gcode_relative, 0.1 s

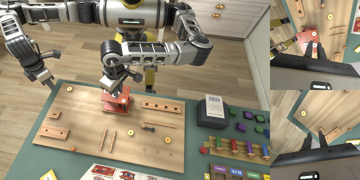R 402 -322 184, 0 0 -100, 64 77 0, 24. L 428 -31 199, 1 0 -100, 86 -51 1, 16. Base. Camera 758 60 742, -53 -4 -84, -7 100 0

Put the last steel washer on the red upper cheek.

T2 G91 G1 X-15.5 Y7.7 Z2.1 A-0.1 B0.1 C3.8 S6.8
